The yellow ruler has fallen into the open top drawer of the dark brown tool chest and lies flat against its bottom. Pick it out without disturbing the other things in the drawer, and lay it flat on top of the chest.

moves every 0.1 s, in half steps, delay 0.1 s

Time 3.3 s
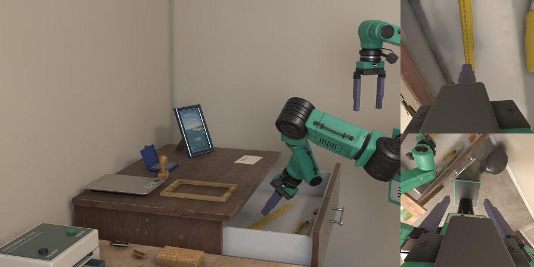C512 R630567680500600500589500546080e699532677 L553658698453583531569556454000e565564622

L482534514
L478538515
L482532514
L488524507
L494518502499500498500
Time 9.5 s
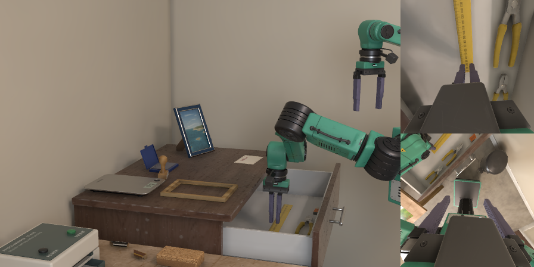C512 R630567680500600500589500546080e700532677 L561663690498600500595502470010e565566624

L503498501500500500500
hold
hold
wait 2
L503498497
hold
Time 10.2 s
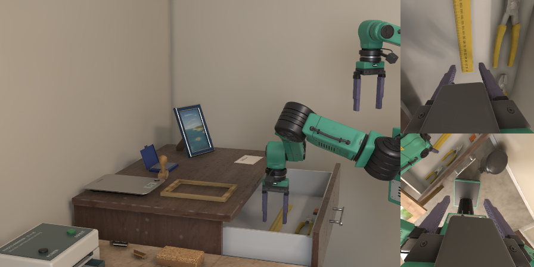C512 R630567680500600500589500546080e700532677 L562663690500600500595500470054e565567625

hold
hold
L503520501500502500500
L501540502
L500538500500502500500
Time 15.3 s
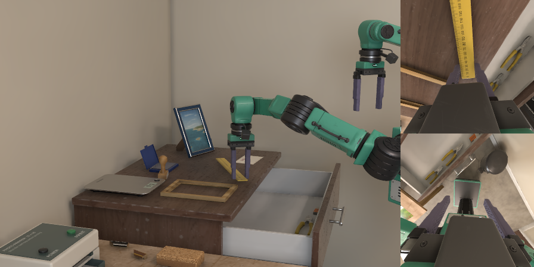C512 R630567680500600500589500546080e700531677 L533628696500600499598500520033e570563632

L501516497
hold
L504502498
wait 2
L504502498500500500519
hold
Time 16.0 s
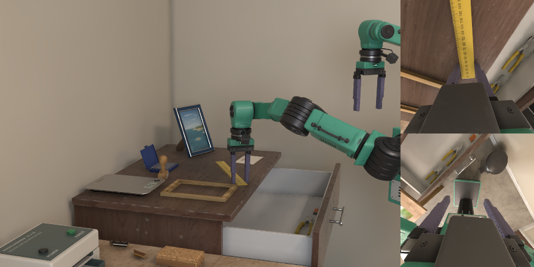C512 R630567680500600500589500546080e700531677 L533631696500600500598500521033e570564632

hold
hold
hold
hold
L504486500500500500508
L504458500
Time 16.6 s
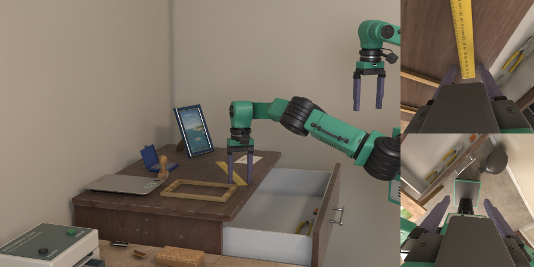C512 R630567680500600500589500546080e700532677 L533631696500600500598500521052e570564631

L507428495501500502520
L515410485
L522410476e501474476
L528422469e496478469
L522448476
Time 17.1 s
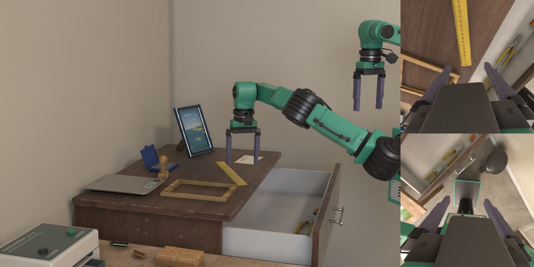C512 R630567680500600500589500546080e700532677 L535613694499600501598500521080e571558628

L513478488
hold
hold
L504498498
hold
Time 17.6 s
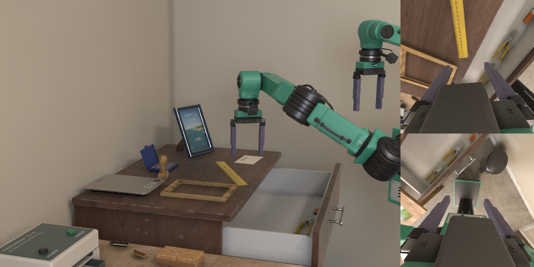C512 R630567680500600500589500546080e699532677 L538606691500600500598500521080e570555624

hold
hold
hold
hold
hold
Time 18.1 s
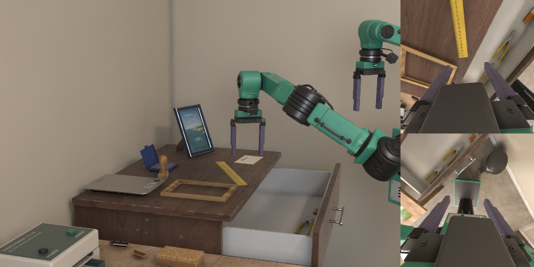C512 R630567680500600500589500546080e699532677 L538606691500600500598500521080e570555624

hold
hold
hold
hold
hold
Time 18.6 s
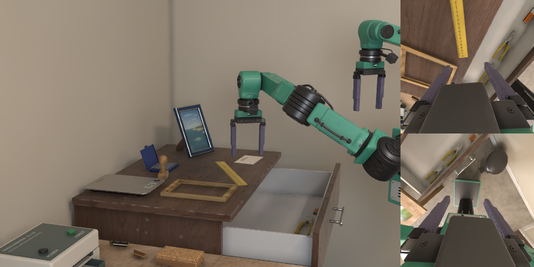C512 R630567680500600500589500546080e699532677 L538606691500600500598500521080e570555624

done
